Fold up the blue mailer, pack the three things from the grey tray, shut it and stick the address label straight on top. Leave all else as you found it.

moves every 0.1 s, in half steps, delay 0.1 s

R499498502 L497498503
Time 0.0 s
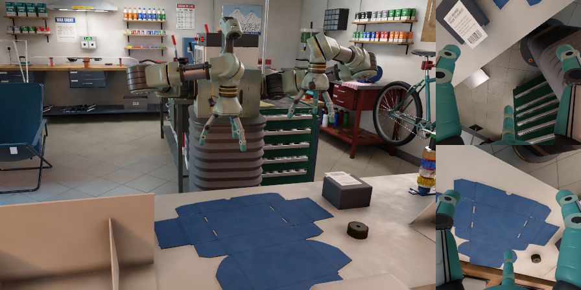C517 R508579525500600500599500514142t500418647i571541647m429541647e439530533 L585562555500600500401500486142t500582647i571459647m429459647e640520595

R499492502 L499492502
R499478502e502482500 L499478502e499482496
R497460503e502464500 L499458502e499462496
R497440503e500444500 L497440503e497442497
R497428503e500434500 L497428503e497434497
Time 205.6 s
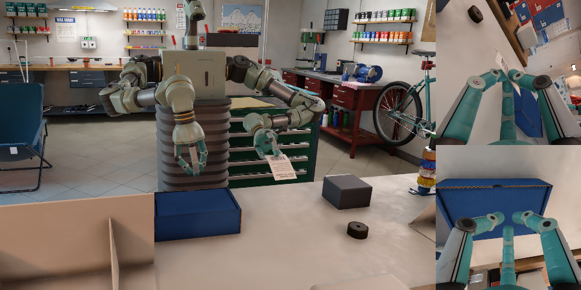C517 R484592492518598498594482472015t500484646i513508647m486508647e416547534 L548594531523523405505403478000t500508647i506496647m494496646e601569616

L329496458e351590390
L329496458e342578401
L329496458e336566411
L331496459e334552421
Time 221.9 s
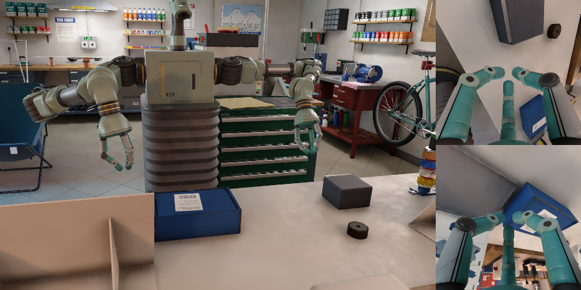C517 R434586485525596485594479525016t500484646i514508647m486508646e360552525 L586592548512585448551450430014t500515647i513492647m487493646e602530644

hold
R485502516499496502500t500497500i503502500m497501500 L497494503t500502499i502499500m498499500
R475506531497492505500t500488500i510506500m490505500 L497492505t500510499i509495500m491495500
R463508544496488507500t500481500i517510500m483509500 L497488505t500519500i516491500m484491500
R459508551494488508500t500482500i516509500m484509500 L496486507t500520500i518490500m483490500
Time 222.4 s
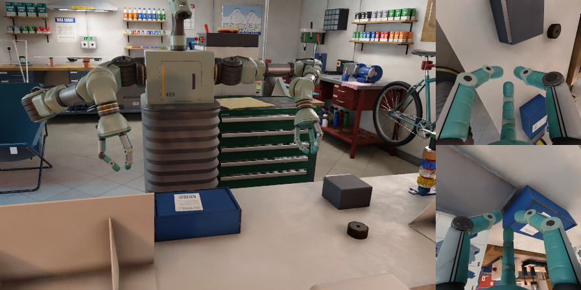C517 R432587487524596485594481528028t500477646i519511647m481511646e358552526 L586592548512585448551450430025t500521646i517490647m482490646e602530645

R457508552494488508500 L496486507
R457508552494488508500 L496488507
R459510551494488508500 L497488505m497498500
R459510551496488507500 L497488505
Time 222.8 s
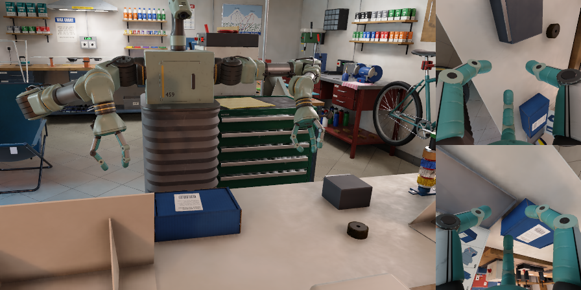C517 R425589495521596483593486534058t500463646i532519647m468518646e352552531 L585590549512585448551450430059t500538646i532481647m468482646e602530646

R459510551496488507500 L497488505
R457510552496488507500e462504536 L498488507
R457510552494488508500 L498486507
R457510552494488508500 L498486507
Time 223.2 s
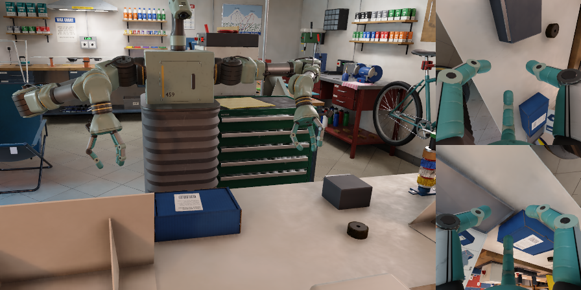C517 R419590502518596481591490540059t500463646i533519647m468519646e345551536 L585589550512585448551450430060t500538646i533481647m467481646e601529646

R459508551494488508500 L498486507
R461508551496488507500 L499488506
R472506538497490505500
L499494502
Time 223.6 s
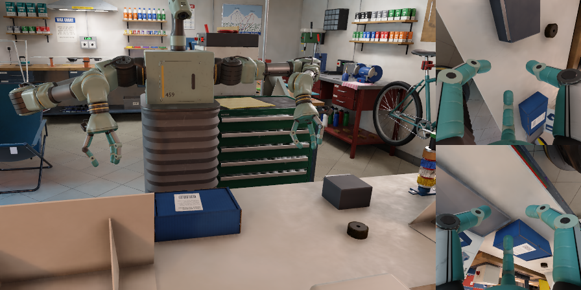C517 R413592510516597479589495546059t500463646i533519647m468519646e339551542 L585587550512585448551450430060t500538646i533481647m467481646e601529647

R492500510
hold
hold
hold
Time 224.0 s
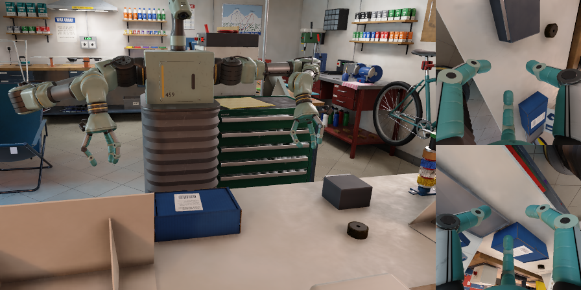C517 R412593512516597479588496548059t500463646i533519647m468519646e337551545 L585587550512585448551450430060t500538646i533481647m467481646e601529647

hold
hold
hold
hold
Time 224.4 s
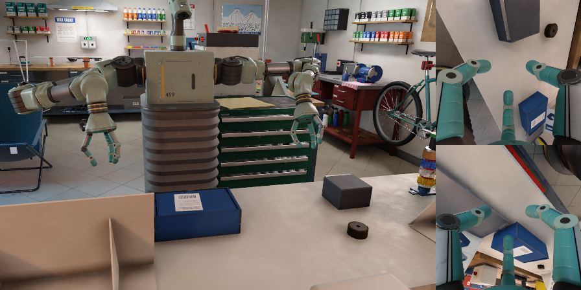C517 R412593512516597479588496548059t500463646i533519647m468519646e337551545 L585587550512585448551450430060t500538646i533481647m467481646e601529647

hold
hold
hold
hold
